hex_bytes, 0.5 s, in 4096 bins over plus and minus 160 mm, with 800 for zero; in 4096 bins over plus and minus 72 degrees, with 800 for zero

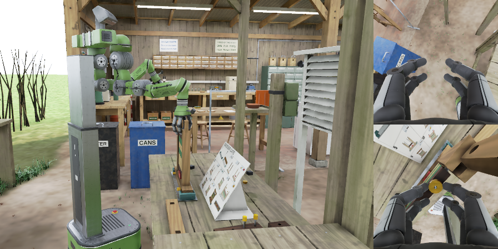R -22 333 1614, 0 100 0, -66 0 -75, 26, tips 18 -21 146, 18 21 146, -18 21 146, -18 -21 146. L -230 156 2643, 37 82 44, 48 23 -85, 37, tips 18 27 147, 18 -26 146, -18 -26 146, -18 26 146. Base. Camera 1364, 0 18 98, 100 -1 0

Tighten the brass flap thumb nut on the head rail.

8437677FE801809C87F598009497578006376FC80064C7238009C4717800800800800800800B58800800800800800800800800800800800800800800800
